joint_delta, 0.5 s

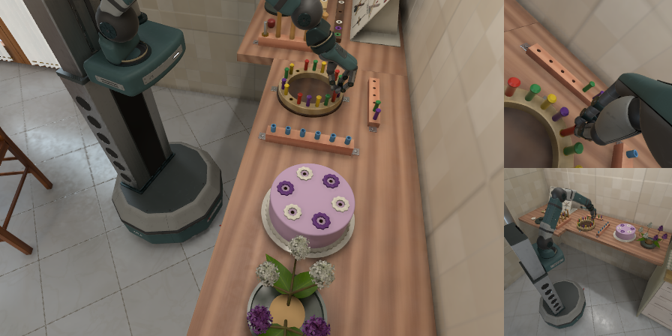R joints -12 34 89 19 0, 694 149 958, 0 0 -100, 98 21 0, 0, tips 15 41 125, 21 52 126, 4 53 125. Torso joints 589. Base. Camera 804 -607 1537, -27 53 -80, 89 45 0

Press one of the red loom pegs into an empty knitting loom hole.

R495519503480503500t501508498i499493498m500499499 B500500500
